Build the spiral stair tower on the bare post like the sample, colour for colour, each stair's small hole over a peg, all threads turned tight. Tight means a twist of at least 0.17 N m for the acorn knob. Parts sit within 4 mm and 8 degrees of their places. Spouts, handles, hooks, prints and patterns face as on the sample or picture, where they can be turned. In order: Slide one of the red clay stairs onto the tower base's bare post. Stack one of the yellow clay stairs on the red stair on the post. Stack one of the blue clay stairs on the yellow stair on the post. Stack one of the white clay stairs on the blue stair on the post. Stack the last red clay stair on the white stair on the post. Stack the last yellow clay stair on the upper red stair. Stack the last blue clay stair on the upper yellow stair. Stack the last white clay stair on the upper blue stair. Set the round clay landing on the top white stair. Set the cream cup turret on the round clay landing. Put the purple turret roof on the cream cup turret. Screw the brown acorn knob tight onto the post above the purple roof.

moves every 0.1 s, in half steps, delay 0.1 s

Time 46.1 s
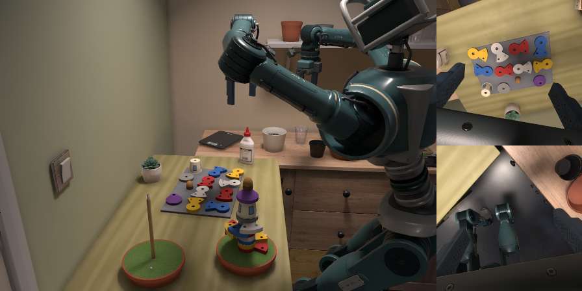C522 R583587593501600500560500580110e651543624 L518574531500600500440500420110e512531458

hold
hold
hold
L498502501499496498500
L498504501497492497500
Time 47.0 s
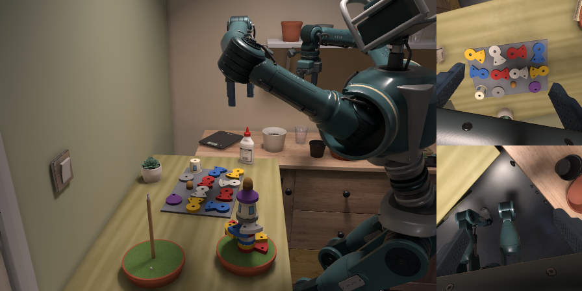C522 R583587593501600500560500580110e651543623 L517575531506600497450500414110e512531459

L493522501493468485500
L493526504494468484460
L491528505496468483460
L488530505496468483460e492516499
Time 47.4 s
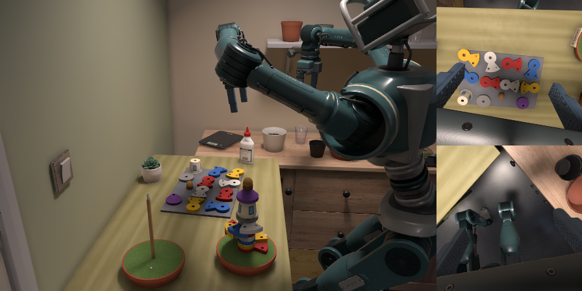C522 R583587593501600500560500580110e651543623 L516580532518598495471500404110e510535461

L488532507497468481460e492518499
L488534510499468483467e490522498
L486538512499468483500e489526496
L485540513500468482500
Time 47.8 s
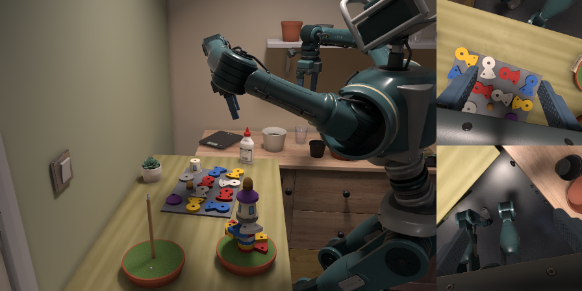C522 R583587593501600500560500580110e651543623 L513587533532595498495500400074e508539460

L483542514503468482500
L483544517503468482500
L481546521503468482500
L480548522504468483500
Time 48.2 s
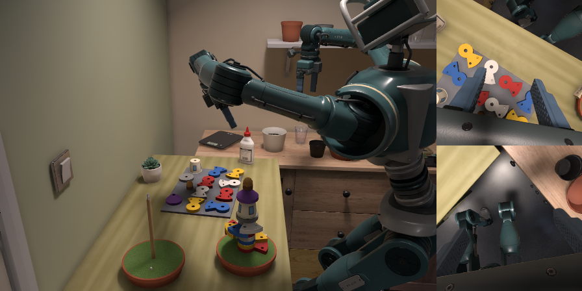C522 R583587593501600500560500580110e651543624 L510596536544589508519500402059e505546459

L478552524507468484500
L477554525507468484500
L473556528507468484500
L473558530508468485500e494536500
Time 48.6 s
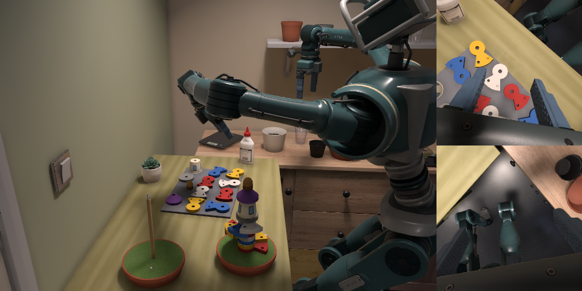C522 R583587593501600500560500580110e651543624 L504608542552582525544500410059e503556459

L470560533511466485500e494538502
L469564534511466485500
L467568535511468485500
L466566537511470488500
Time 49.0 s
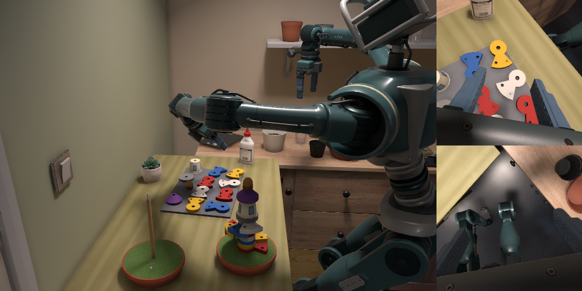C522 R583587593501600500560500580110e651543624 L499620548552574542562500422059e502563459

L467560535512472490500
L470552530511476491500
L478538521508482494500
L488522513504488499500
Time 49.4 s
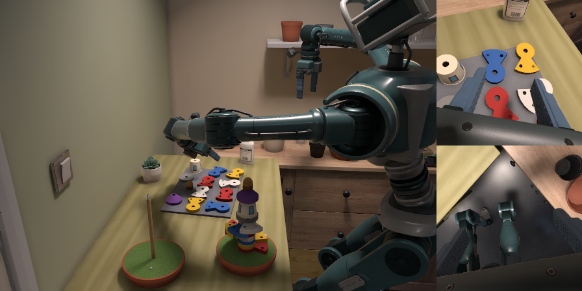C522 R583587593501600500560500580110e651543623 L492633555548566557577500436059e502574462

L495510507503494500500
hold
hold
hold
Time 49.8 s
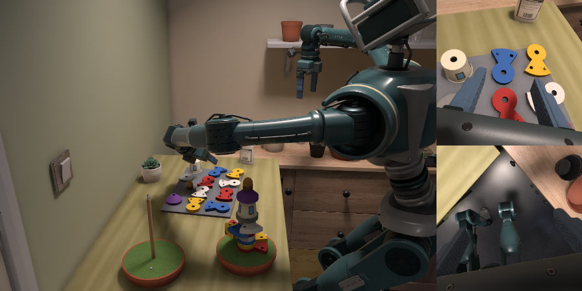C522 R583587593501600500560500580110e651543623 L490636557546564562580500440059e502577463

hold
L499508496
L501520492
L501534489
L501544492
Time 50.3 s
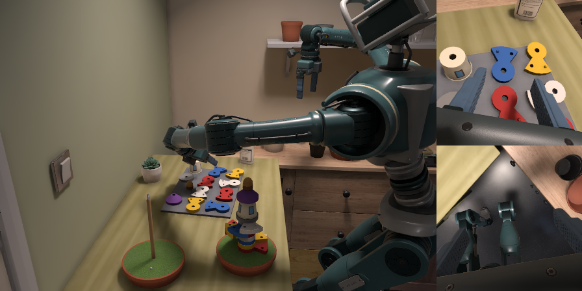C522 R583587593501600500560500580110e651543624 L490638556546564562580500440059e502578462

L500550494
L502548499
L502540499e503516513
L499532498
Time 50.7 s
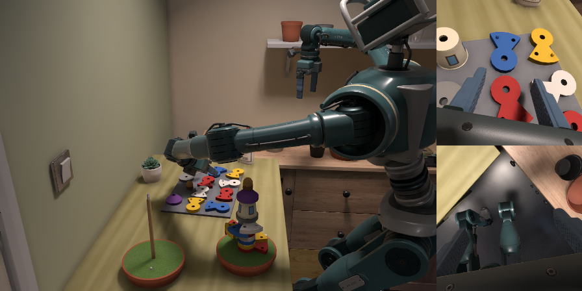C522 R583587593501600500560500580110e651543623 L490648554546564561580500440059e503583463

L500524500
L500518500
L500508500
hold
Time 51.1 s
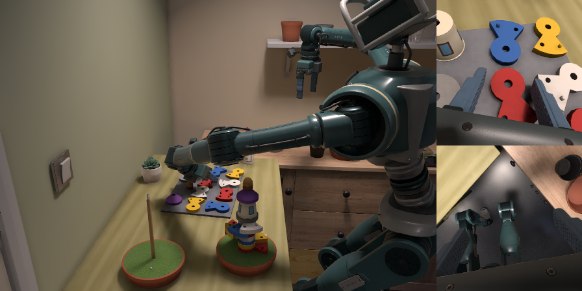C522 R583587593501600500560500580110e651543624 L490654554546564561580500440059e504586465

L500500500500500500475
hold
hold
hold
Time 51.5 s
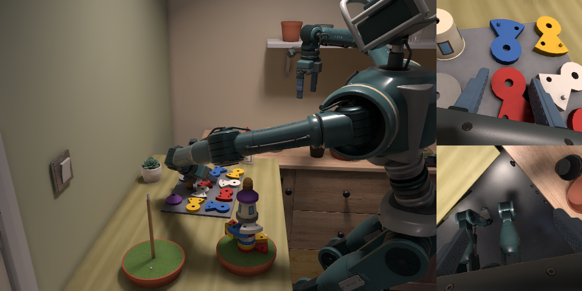C522 R583587593501600500560500580110e651543624 L490654554546564561580500440044e504586465

hold
hold
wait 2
L499486498
L499470493
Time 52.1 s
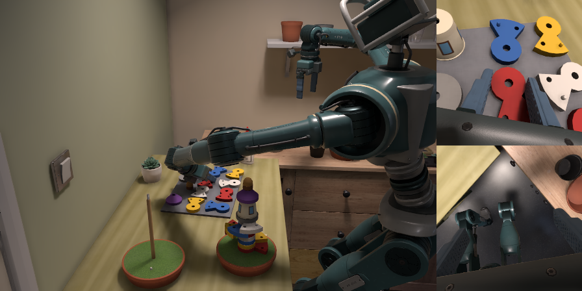C522 R583587593501600500560500580110e651543624 L490654554546564561580500440043e504586465

L496446477
L495428457
L493422436
L493430420
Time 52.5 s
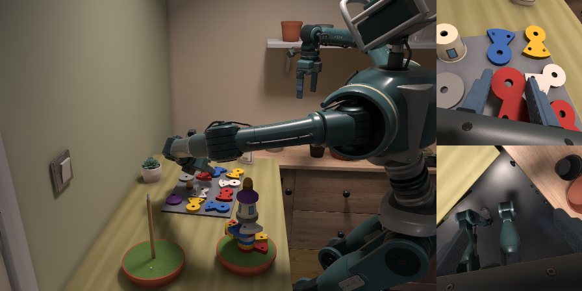C522 R583587593501600500560500580110e651543624 L490641548545564562580501440043e502580458

L491440408
L490446401e514466415
L490454398
L489458397
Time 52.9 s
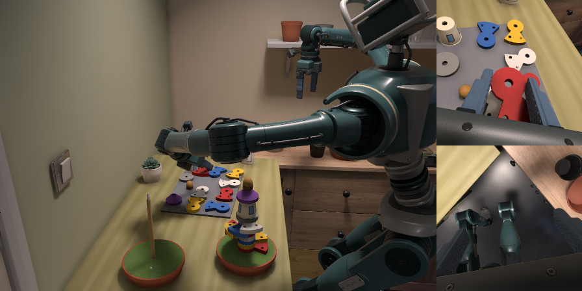C522 R583587593501600500560500580110e651543624 L488629528545564562580501440043e504572439

L486462397499496498500
L485464398499492498500
L485466398500488500500
L483466396500486500500
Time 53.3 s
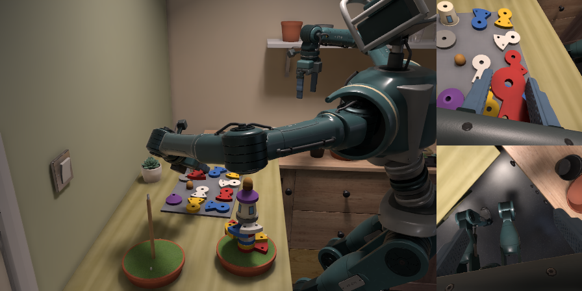C522 R583587593501600500560500580110e651543623 L485621506543564563583500444043e511569421

L483466396500482500500
L482468398500480500500
L480466399500478500500
L479466397500478500500
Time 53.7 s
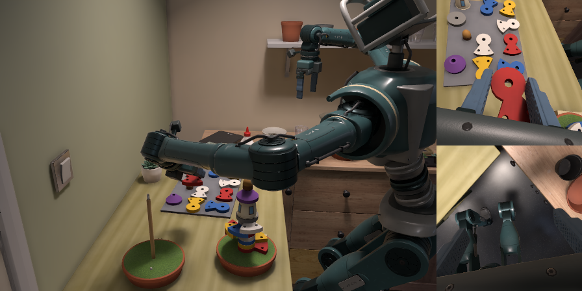C522 R583587593501600500560500580110e651543623 L482613484533564569590501456043e523569405

L478464399500476500500
L478464399500474500500
L475462398500472500500e550514469
L474460401500472500500e539518475
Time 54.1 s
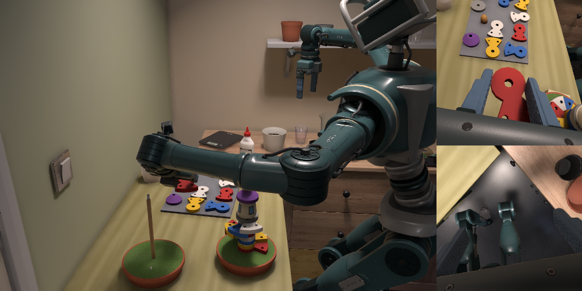C522 R583587593501600500560500580110e651543623 L478606462520564574596501474043e535571395

L478462411499474498500
L481468425499476498500
L486476446500484500500
L491486468500490500500
